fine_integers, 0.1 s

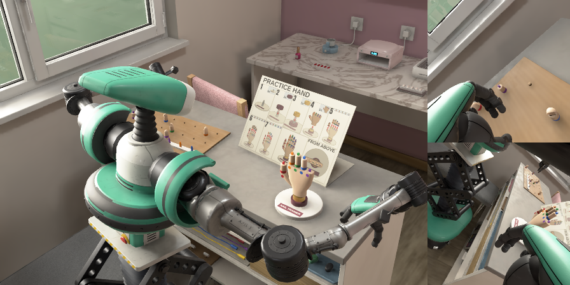R 330 -529 175, 1 0 -100, -6 100 0, 65, tips 15 7 124, 24 87 126, 7 87 125, -10 41 66, -21 39 60. L 425 584 109, -1 1 -100, 6 -100 -1, 32, tips 14 -23 124, 24 -70 126, 6 -70 125, -10 -40 66, -21 -39 60. Base. Camera -523 -998 1037, 54 66 -52, 75 -65 -5
32964,-52859,17539,-1009,31272,52,6541,1460,693,12401,2372,8733,12551,666,8737,12537,-962,4055,6623,-2142,3896,5971,42464,58386,10912,-31335,-881,162,3213,1448,-2316,12430,2395,-7016,12558,617,-7041,12513,-1010,-3986,6615,-2109,-3886,5971,0,0,0

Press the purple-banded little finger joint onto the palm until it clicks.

32966,-52851,17540,-1011,31277,44,6575,1467,673,12399,2371,8750,12551,670,8754,12539,-964,4059,6626,-2124,3948,5921,42117,64047,9580,-31201,-2928,37,3218,1461,-2312,12432,2392,-7021,12556,608,-7120,12518,-1018,-3999,6558,-2077,-3960,5885,5,-13,-4
